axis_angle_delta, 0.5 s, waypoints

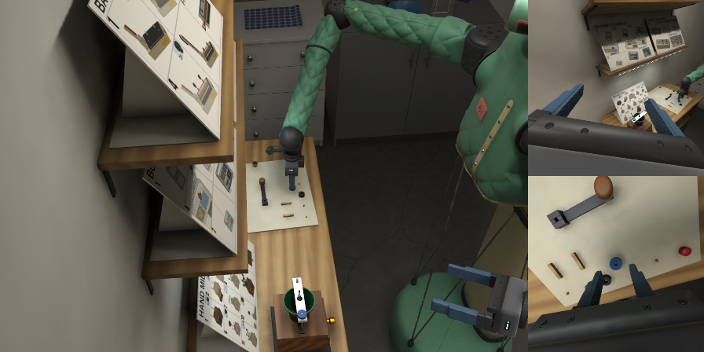R 684 -281 65, 0 0 -100, -17 -98 0, 46. L 528 610 683, 82 -55 -16, -57 -74 -35, 110. Base. Camera 863 1073 1495, -4 -70 -72, -99 10 -5

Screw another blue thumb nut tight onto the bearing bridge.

right position: 0.1 -0.1 -4.2; rotation: -0.71 -0.70 0.02 0.4
left position: 0.0 0.0 0.0
base: 0.0 0.0 0.0
